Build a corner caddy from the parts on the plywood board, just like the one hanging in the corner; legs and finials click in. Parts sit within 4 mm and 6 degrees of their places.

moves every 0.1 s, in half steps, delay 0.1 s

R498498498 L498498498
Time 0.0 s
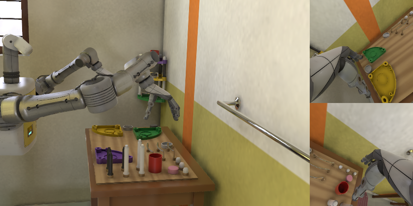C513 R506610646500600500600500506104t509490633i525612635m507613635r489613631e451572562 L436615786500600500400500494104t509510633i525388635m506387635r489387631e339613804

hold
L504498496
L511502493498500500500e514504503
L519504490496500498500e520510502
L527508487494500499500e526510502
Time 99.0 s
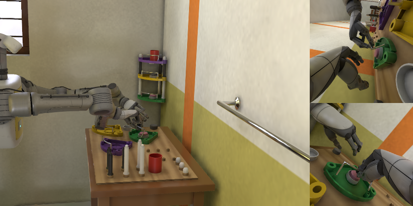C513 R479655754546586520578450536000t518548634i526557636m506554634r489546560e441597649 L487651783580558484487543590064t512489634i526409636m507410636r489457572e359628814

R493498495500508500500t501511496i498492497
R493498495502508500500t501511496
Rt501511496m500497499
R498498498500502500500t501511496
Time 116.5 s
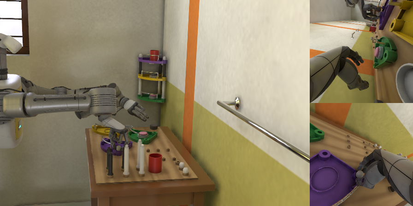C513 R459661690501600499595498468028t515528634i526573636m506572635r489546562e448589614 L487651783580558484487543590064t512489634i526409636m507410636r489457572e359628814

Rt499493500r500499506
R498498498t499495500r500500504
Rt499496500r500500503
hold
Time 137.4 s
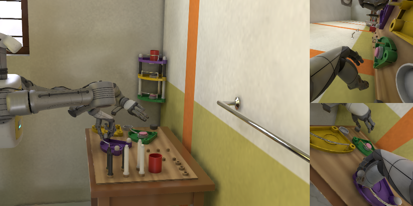C513 R438661733500600500590500544017t516533634i526566635m506567635r489547560e444588639 L487651783580558484487543590064t512489634i526409636m507410636r489457572e359628814

Rt500498500i500503500m500503500
Rt499496500i500505500m500505500
Ri500503500
Rt500498500i500502500m500502500r500499502
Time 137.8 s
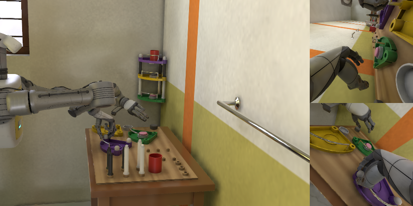C513 R438661733500600500590500544024t515531634i526570635m506571635r489547560e444588639 L487651783580558484487543590064t512489634i526409636m507410636r489457572e359628814

Ri500501500r500498505
Rm501500500r500499506
Rt500499500i500501500r500499506
Rr500499505
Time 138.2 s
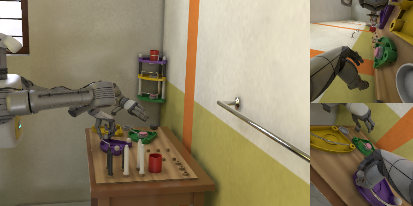C513 R438661733500600500590500544026t515530633i526572635m506572635r489545566e444588639 L487651783580558484487543590064t512489634i526409636m507410636r489457572e359628814

Rr500499504
hold
hold
R498490498
R498482498
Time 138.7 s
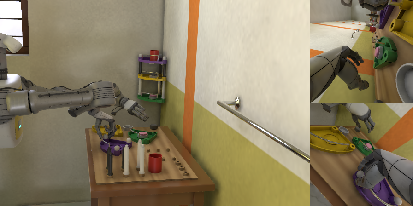C513 R438661733500600500590500544027t515529633i526572635m507572635r489544571e444588639 L487651783580558484487543590064t512489634i526409636m507410636r489457572e359628814

R498472498
R498468496
R498470496
R498476498
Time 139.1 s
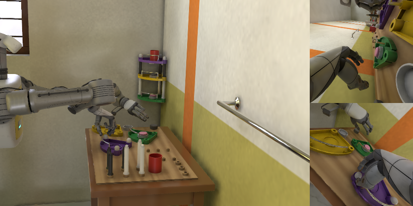C513 R438656733500600500590499544027t515529633i526572635m507572635r489544571e444585639 L487651783580558484487543590064t512489634i526409636m507410636r489457572e359628814

R498486500e496486504
R498492498
hold
hold
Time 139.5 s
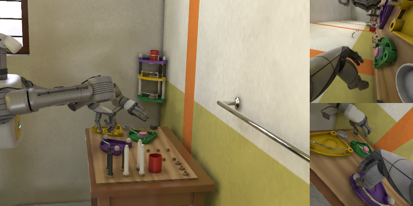C513 R438653733500600500590500544027t515529633i526572635m507572635r489544571e443582639 L487651783580558484487543590064t512489634i526409636m507410636r489457572e359628814

hold
Rt500502501i500505501m500501501
Rt503518499i502525501m500515504r500499507
Rt508546490i503552492m500538504r498508536
Rt513563474i502566476m499570490r494553557
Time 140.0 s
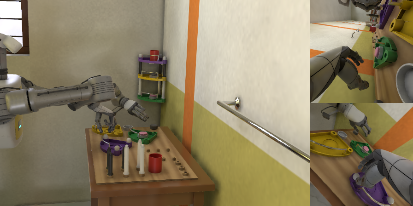C513 R438653733500600500590500544029t516534634i527582637m507577637r489543573e443582639 L487651783580558484487543590064t512489634i526409636m507410636r489457572e359628814

Rt512556467i500550473m498569476r491601532
Rt507531477i500526480m498543477r492599493
Rt502510492i500510490r499556475
Rt500500501i499500500m499503498r501515488
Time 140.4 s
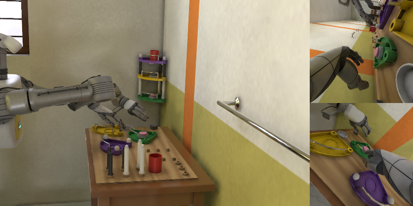C513 R438653733500600500590500544036t530601604i528650610m505656619r480638621e443582639 L487651783580558484487543590064t512489634i526409636m507410636r489457572e359628814

Rt499492503i493477519m499482512r502494505
Rt497478498i489441531m499424516r502454522
Rt494458488i493414522m501396480r506407503
Rt494454482i498430507m503420450r507407461
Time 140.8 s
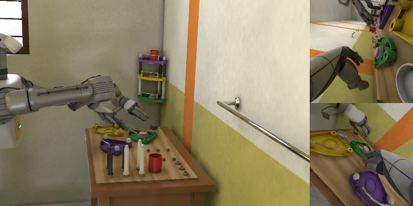C513 R438653733500600500590500544015t529595605i521625629m504627634r482637621e443582639 L487651783580558484487543590064t512489634i526409636m507410636r489457572e359628814

Rt497471486i502456496m502468453r505445443
Rt499489491i501483497r502486462
Rt500496498m500499493
Rt500498497i499498499r500500497
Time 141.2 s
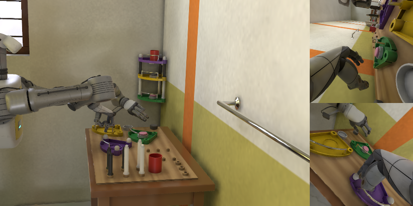C513 R438653733500600500590500544000t523551589i519554635m507547583r489543575e443582639 L487651783580558484487543590064t512489634i526409636m507410636r489457572e359628814

R500500498t500498499i500498499m500500499r500500499
R502504498t500499499
R504506496i499502501
R506508495i499502501
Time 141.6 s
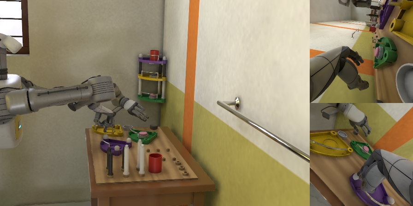C513 R438654733500600500590500544000t522547587i519550634m506547580r489543572e444582639 L487651783580558484487543590064t512489634i526409636m507410636r489457572e359628814

R506508495
R502510498
R500512498
R498514498
